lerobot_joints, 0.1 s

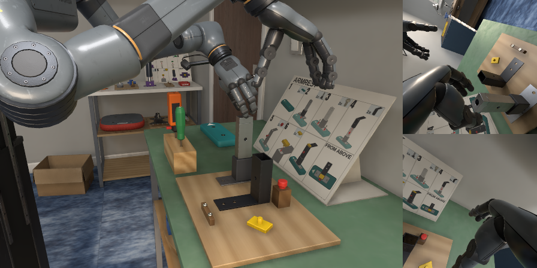R joints 24 25 -26 113 13 -91 39, 588 -147 323, 0 0 -100, 100 0 0, 96, tips 17 -13 122, 29 106 124, 6 107 125, -18 107 121. L joints 19 38 -42 115 36 -55 -29, 545 66 220, 41 10 -91, -24 97 -1, 47, tips 17 -15 124, 26 -78 125, 6 -79 124, -13 -40 67. Torso joints 858. Camera 405 -678 400, 4 95 -32, 100 -4 -1
{"right_j1.pos": 24.4, "right_j2.pos": 25.2, "right_j3.pos": -25.9, "right_j4.pos": 113.0, "right_j5.pos": 13.1, "right_j6.pos": -90.8, "right_j7.pos": 38.6, "right_grip.pos": 100, "right_thumb_x.pos": 16.8, "right_thumb_y.pos": -12.7, "right_thumb_z.pos": 121.9, "right_index_x.pos": 29.1, "right_index_y.pos": 105.9, "right_index_z.pos": 123.5, "right_middle_x.pos": 5.6, "right_middle_y.pos": 107.0, "right_middle_z.pos": 124.6, "right_ring_x.pos": -18.0, "right_ring_y.pos": 106.8, "right_ring_z.pos": 121.1, "left_j1.pos": 19.4, "left_j2.pos": 38.4, "left_j3.pos": -42.0, "left_j4.pos": 114.8, "left_j5.pos": 35.9, "left_j6.pos": -55.3, "left_j7.pos": -29.1, "left_grip.pos": 49, "left_thumb_x.pos": 17.1, "left_thumb_y.pos": -15.3, "left_thumb_z.pos": 124.0, "left_index_x.pos": 26.4, "left_index_y.pos": -78.4, "left_index_z.pos": 124.6, "left_middle_x.pos": 5.6, "left_middle_y.pos": -78.7, "left_middle_z.pos": 124.5, "left_ring_x.pos": -13.1, "left_ring_y.pos": -40.2, "left_ring_z.pos": 66.8, "t1.pos": 857.6}

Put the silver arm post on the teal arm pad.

{"right_j1.pos": 24.4, "right_j2.pos": 25.2, "right_j3.pos": -25.9, "right_j4.pos": 113.0, "right_j5.pos": 13.1, "right_j6.pos": -90.8, "right_j7.pos": 38.5, "right_grip.pos": 100, "right_thumb_x.pos": 16.8, "right_thumb_y.pos": -12.7, "right_thumb_z.pos": 121.9, "right_index_x.pos": 29.1, "right_index_y.pos": 105.9, "right_index_z.pos": 123.5, "right_middle_x.pos": 5.6, "right_middle_y.pos": 107.0, "right_middle_z.pos": 124.6, "right_ring_x.pos": -18.0, "right_ring_y.pos": 106.8, "right_ring_z.pos": 121.1, "left_j1.pos": 18.0, "left_j2.pos": 37.5, "left_j3.pos": -43.4, "left_j4.pos": 111.7, "left_j5.pos": 34.2, "left_j6.pos": -52.0, "left_j7.pos": -30.1, "left_grip.pos": 41, "left_thumb_x.pos": 17.1, "left_thumb_y.pos": -19.3, "left_thumb_z.pos": 124.0, "left_index_x.pos": 26.4, "left_index_y.pos": -73.4, "left_index_z.pos": 124.6, "left_middle_x.pos": 5.6, "left_middle_y.pos": -73.7, "left_middle_z.pos": 124.5, "left_ring_x.pos": -13.1, "left_ring_y.pos": -39.9, "left_ring_z.pos": 67.1, "t1.pos": 857.6}
